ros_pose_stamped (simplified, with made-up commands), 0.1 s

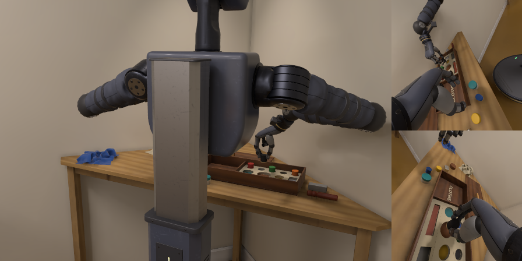R 493 -64 121, 0 0 -100, 29 96 0, 19, tips 15 27 125, 24 61 127, 6 61 125, -10 43 56, -22 42 51. L 367 215 193, 0 0 -100, -18 98 0, 46, tips 15 -16 124, 23 -77 126, 6 -77 125, -10 -40 66, -21 -39 60. Base. Camera -849 -402 550, 87 42 -24, 44 -90 1
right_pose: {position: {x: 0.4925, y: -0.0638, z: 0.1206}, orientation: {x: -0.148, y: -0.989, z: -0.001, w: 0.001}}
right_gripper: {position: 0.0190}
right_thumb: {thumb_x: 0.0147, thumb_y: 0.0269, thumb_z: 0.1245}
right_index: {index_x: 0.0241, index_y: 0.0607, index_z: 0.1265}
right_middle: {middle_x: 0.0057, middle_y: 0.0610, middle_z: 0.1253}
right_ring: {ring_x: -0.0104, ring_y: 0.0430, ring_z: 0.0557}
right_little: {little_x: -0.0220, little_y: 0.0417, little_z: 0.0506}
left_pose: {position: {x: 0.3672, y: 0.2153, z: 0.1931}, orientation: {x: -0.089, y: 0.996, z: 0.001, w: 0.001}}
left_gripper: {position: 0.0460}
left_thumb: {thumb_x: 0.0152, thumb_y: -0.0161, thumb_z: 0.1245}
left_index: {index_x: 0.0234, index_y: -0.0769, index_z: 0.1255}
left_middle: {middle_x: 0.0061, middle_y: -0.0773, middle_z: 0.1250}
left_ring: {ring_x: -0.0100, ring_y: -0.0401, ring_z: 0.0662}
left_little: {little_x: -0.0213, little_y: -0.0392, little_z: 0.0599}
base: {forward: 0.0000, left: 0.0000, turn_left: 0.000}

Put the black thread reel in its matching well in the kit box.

right_pose: {position: {x: 0.5163, y: -0.0844, z: 0.1204}, orientation: {x: -0.153, y: -0.988, z: 0.000, w: 0.001}}
right_gripper: {position: 0.0045}
right_thumb: {thumb_x: 0.0167, thumb_y: 0.0415, thumb_z: 0.1206}
right_index: {index_x: 0.0225, index_y: 0.0507, index_z: 0.1233}
right_middle: {middle_x: 0.0056, middle_y: 0.0564, middle_z: 0.1235}
right_ring: {ring_x: -0.0107, ring_y: 0.0433, ring_z: 0.0556}
right_little: {little_x: -0.0216, little_y: 0.0416, little_z: 0.0505}
left_pose: {position: {x: 0.3670, y: 0.2152, z: 0.1932}, orientation: {x: -0.089, y: 0.996, z: 0.001, w: 0.001}}
left_gripper: {position: 0.0457}
left_thumb: {thumb_x: 0.0153, thumb_y: -0.0160, thumb_z: 0.1245}
left_index: {index_x: 0.0233, index_y: -0.0772, index_z: 0.1255}
left_middle: {middle_x: 0.0061, middle_y: -0.0773, middle_z: 0.1253}
left_little: {little_x: -0.0211, little_y: -0.0393, little_z: 0.0601}
